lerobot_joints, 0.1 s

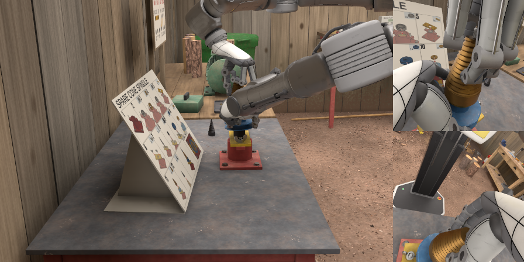R joints 84 38 -73 78 127 -92 -95, 614 -77 210, 1 -1 -100, -88 47 -1, 35, tips 14 21 134, 26 72 135, 7 72 135, -11 44 70. L joints 69 42 -87 86 -89 10 -136, 608 -75 123, -22 -68 -70, -93 35 -5, 43, tips 12 -13 133, 26 -95 135, 7 -49 67, -11 -47 60. Torso joints 714. Base. Camera 665 1177 474, 6 -96 -29, -100 -5 -3
{"right_j1.pos": 84.2, "right_j2.pos": 37.5, "right_j3.pos": -73.5, "right_j4.pos": 78.3, "right_j5.pos": 126.9, "right_j6.pos": -92.0, "right_j7.pos": -94.5, "right_grip.pos": 34, "right_thumb_x.pos": 13.7, "right_thumb_y.pos": 20.6, "right_thumb_z.pos": 134.0, "right_index_x.pos": 25.6, "right_index_y.pos": 71.8, "right_index_z.pos": 135.3, "right_middle_x.pos": 6.6, "right_middle_y.pos": 71.9, "right_middle_z.pos": 135.5, "right_ring_x.pos": -10.5, "right_ring_y.pos": 43.6, "right_ring_z.pos": 69.7, "left_j1.pos": 68.5, "left_j2.pos": 41.6, "left_j3.pos": -87.0, "left_j4.pos": 86.3, "left_j5.pos": -88.5, "left_j6.pos": 9.6, "left_j7.pos": -136.3, "left_grip.pos": 41, "left_thumb_x.pos": 12.4, "left_thumb_y.pos": -12.7, "left_thumb_z.pos": 133.4, "left_index_x.pos": 25.6, "left_index_y.pos": -95.1, "left_index_z.pos": 134.8, "left_middle_x.pos": 6.9, "left_middle_y.pos": -48.5, "left_middle_z.pos": 67.3, "left_ring_x.pos": -10.8, "left_ring_y.pos": -46.9, "left_ring_z.pos": 60.2, "t1.pos": 714.3, "forward.pos": 0.0, "left.pos": 0.0, "turn_left.pos": 0.0}

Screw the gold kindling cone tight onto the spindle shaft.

{"right_j1.pos": 83.5, "right_j2.pos": 47.2, "right_j3.pos": -75.9, "right_j4.pos": 90.3, "right_j5.pos": 126.6, "right_j6.pos": -69.8, "right_j7.pos": -68.2, "right_grip.pos": 19, "right_thumb_x.pos": 16.7, "right_thumb_y.pos": 53.6, "right_thumb_z.pos": 124.5, "right_index_x.pos": 23.6, "right_index_y.pos": 57.4, "right_index_z.pos": 130.4, "right_middle_x.pos": 5.6, "right_middle_y.pos": 55.6, "right_middle_z.pos": 128.6, "right_ring_x.pos": -10.5, "right_ring_y.pos": 43.6, "right_ring_z.pos": 66.8, "left_j1.pos": 69.2, "left_j2.pos": 41.8, "left_j3.pos": -87.1, "left_j4.pos": 86.5, "left_j5.pos": -88.5, "left_j6.pos": 10.2, "left_j7.pos": -135.5, "left_grip.pos": 27, "left_thumb_x.pos": 4.5, "left_thumb_y.pos": -62.3, "left_thumb_z.pos": 117.3, "left_index_x.pos": 21.7, "left_index_y.pos": -37.4, "left_index_z.pos": 116.9, "left_middle_x.pos": 7.0, "left_middle_y.pos": -48.6, "left_middle_z.pos": 67.2, "left_ring_x.pos": -10.9, "left_ring_y.pos": -47.0, "left_ring_z.pos": 60.2, "t1.pos": 709.7, "forward.pos": 0.0, "left.pos": 0.0, "turn_left.pos": 0.0}
